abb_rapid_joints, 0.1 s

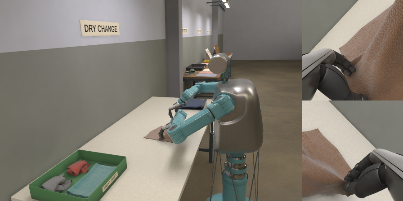R joints 87 46 -87 130 40 -86 85, 480 -152 906, 4 0 -100, 100 -1 4, 0, tips 14 36 125, 22 51 126, 6 51 126. L joints 67 24 -82 114 22 -91 81, 475 42 818, 2 0 -100, -100 4 -2, 57, tips 15 -10 124, 21 -82 125, 4 -82 125. Torso joints 251. Base. Camera 9 1553 1539, 34 -90 -26, -94 -34 -5
T_ROB_R: MoveAbsJ [87.3,46.3,-87.2,129.6,40.0,-86.4,84.6], vmax, fine, tool0;
T_ROB_R: g_MoveTo 0.0;
T_ROB_R: Set_thumb [14.4,36.2,124.6];
T_ROB_R: Set_index [21.9,51.1,125.8];
T_ROB_R: Set_middle [6.2,51.3,125.6];
T_ROB_L: MoveAbsJ [66.6,24.0,-81.7,114.2,22.0,-91.4,81.1], vmax, fine, tool0;
T_ROB_L: g_MoveTo 56.7;
T_ROB_L: Set_thumb [15.1,-10.1,124.3];
T_ROB_L: Set_index [20.7,-81.7,125.3];
T_ROB_L: Set_middle [4.4,-81.7,125.3];
Set_torso [250.6];
Set_base [0.0,0.0,0.0];

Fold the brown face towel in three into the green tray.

T_ROB_R: MoveAbsJ [87.3,46.4,-87.2,129.6,40.1,-86.4,84.5], vmax, fine, tool0;
T_ROB_R: Set_thumb [18.6,66.3,110.9];
T_ROB_R: Set_index [19.2,31.1,115.8];
T_ROB_R: Set_middle [5.0,41.7,120.4];
T_ROB_L: MoveAbsJ [66.6,24.0,-81.8,114.1,22.0,-91.4,81.1], vmax, fine, tool0;
T_ROB_L: g_MoveTo 42.7;
T_ROB_L: Set_thumb [15.5,-23.7,123.4];
T_ROB_L: Set_index [20.7,-74.8,124.8];
T_ROB_L: Set_middle [4.4,-78.3,124.8];
Set_base [0.0,-0.2,0.0];
